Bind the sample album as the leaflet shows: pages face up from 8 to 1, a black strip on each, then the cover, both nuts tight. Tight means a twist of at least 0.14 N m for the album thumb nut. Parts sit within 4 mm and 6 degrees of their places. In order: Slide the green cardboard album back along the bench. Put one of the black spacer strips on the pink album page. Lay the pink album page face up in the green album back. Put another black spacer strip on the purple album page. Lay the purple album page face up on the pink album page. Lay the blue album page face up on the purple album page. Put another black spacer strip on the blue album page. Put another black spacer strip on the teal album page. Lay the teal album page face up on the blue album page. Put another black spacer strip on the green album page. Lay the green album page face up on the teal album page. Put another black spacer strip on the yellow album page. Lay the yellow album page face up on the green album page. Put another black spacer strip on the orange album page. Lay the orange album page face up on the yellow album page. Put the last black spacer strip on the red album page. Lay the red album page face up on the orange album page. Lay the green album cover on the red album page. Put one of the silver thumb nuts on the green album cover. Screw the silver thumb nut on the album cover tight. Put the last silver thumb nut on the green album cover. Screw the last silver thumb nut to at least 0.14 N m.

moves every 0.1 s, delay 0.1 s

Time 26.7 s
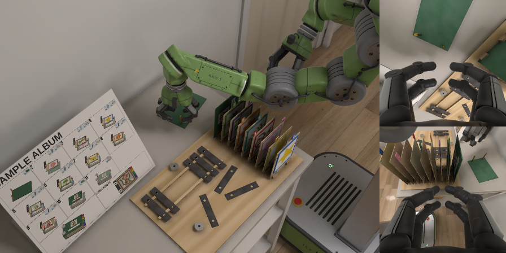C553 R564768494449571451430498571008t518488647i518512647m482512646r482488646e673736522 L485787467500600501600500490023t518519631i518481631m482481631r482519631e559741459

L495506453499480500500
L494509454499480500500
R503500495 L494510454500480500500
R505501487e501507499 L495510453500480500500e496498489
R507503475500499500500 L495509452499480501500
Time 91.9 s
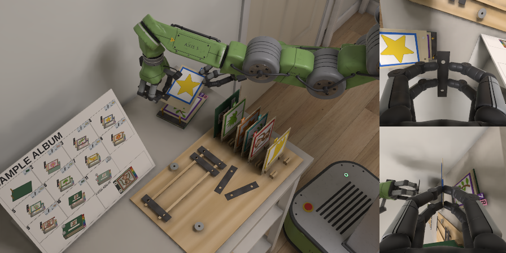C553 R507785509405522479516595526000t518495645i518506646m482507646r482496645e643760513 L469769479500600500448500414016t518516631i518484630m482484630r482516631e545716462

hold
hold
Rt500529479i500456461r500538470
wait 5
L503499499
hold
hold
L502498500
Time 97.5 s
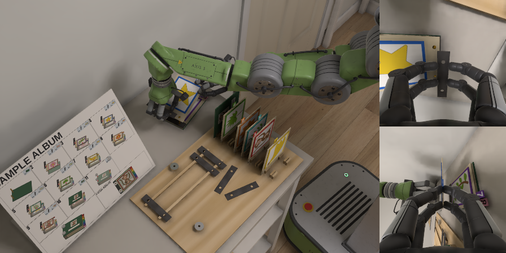C553 R503792504404519479513596526000t519495645i518506646m482506645r482495645e637757512 L473795481500600500448500415016t518516631i518484631m482484630r482516631e549732462

R503503500
R502503500
R502503500t500529481r500540469
R502501500
hold
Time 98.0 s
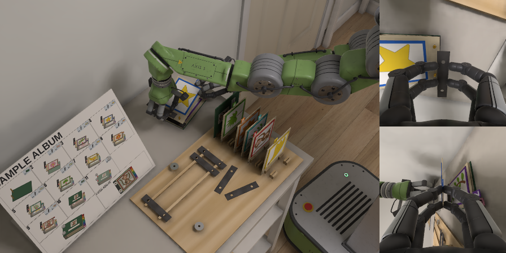C553 R503794504404519479513596526000t519495645i518506646m482506645r482495645e636756512 L473795481500600500448500415016t518516631i518484631m482484630r482516631e549732462

hold
R503502499t500525484i500460468m500463472r500535475 L504499500
R503506498501501499500t500511495i500481490m500482491r500517492 L506501500
R503508498t500499500i500500501m500500501r500500501 L510503501
R503507499501501499500i500501500m500501500r500499500 L514505502499500500500
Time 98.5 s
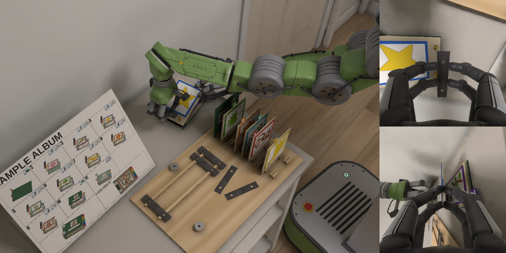C553 R503797503404520480514595527000t519494646i518507646m482507646r482494646e635755511 L475795481500600500448500415016t518516631i518484631m482484630r482516630e551734462

R503504500t500499499i500501499m500501499r500499499 L516505502
Rt500499499i500501499m500501499r500499499 L515506502
R502499499501500498500t500496499i500503499m500504499r500497499 L511506502
R502499499501501496500t500492501i500508500m500508500r500491500 L506506501
R502499500502501493500t500492501 L502504500
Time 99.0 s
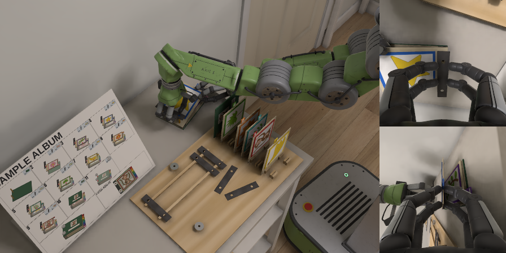C553 R503798503405522480517595528004t519490645i518511646m482510646r482490645e635754511 L480799482499600500448499415016t518516631i518484631m482484630r482516630e556738462

R502499500502502492500m500505501r500495501 L502503499
R502499501502503491500r500498501 L502502500
R503500500503503490500 L502502500
R503500500503502488500 L502504500
R506501502504503487500 L502506499i500508495
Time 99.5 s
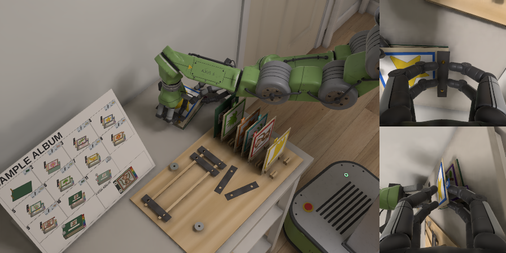C553 R504800503409540485534589531018t519483646i518518646m482516646r482483647e636755510 L481801482500600500448500415016t518516631i518484631m482484630r482516630e556739462

R513499504503503490500 L501507499
R520497505502502494500 L501508500
R524489504502500498500 L502508500
R526480501503497500500t500501500i500498500m500498500r500502500 L502507500
R529479495506492502500t500504500i500496500m500495500r500505500 L502506500
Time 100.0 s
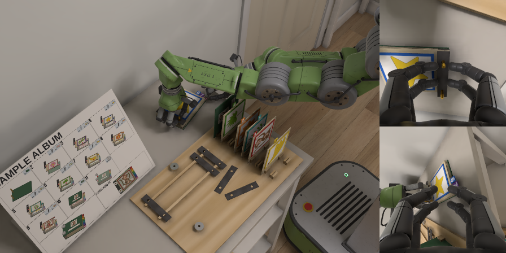C553 R513796505414549489543584535017t519484646i518517646m482516647r482483647e645762509 L481806482500600500448500415016t518516631i518484631m482484630r482516630e556741462

R532483490509487503500i500496500m500496500 L501505500t500497499i500507497m500507497r500492496
R535487487511484503500t500502500i500497499m500497499r500504499 Lt500499500i500503499m500503499r500497499
R535487486512483503500t500511496i500484494m500484493r500517493 Lt500501500i500499500m500499500r500501500
R535487486513483504500t500501499i500498499m500498499r500503499 L502496500
R535487486512483504500t500507497i500489496m500489496r500511496 L502492500t500502500i500497500m500497500r500502500
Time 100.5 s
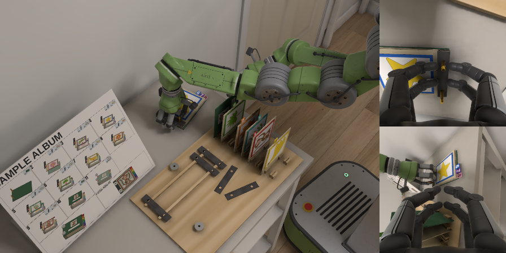C553 R530789499416548477527576559000t519492644i518506644m482507644r482494644e660771509 L480807482500600500448500415017t518517631i518484631m482484630r482517631e556741462

R534488486512483504500t500496502i500506503m500505502r500494502 L502482499t500503500i500497500m500497500r500503500
R532487486512483503500m500505502r500494502 L503474497t500502500
R529488485512483503500i500506503m500505502 L506471489500496500500
R526489485512483503500 L511475479500492500500i500499500
R523490485512483504500 L516480467500488499500
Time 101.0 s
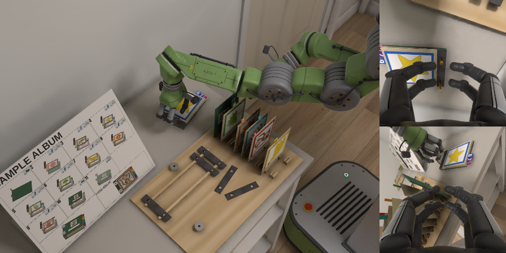C553 R545784493421550466506563578007t519488646i518512647m482511646r482489646e668774509 L482797479499600500451499413022t518519631i518481631m482481631r482519631e557739461

R520490485512483504500 L521484457500485499500
R517490485512483503500 L525489452500483499500
R514491485512483503500 L528494452500482499500e525511479
R512491485512483503500 L530500453500482499500e525514480
R510492485512483503500 L532504454500481499500
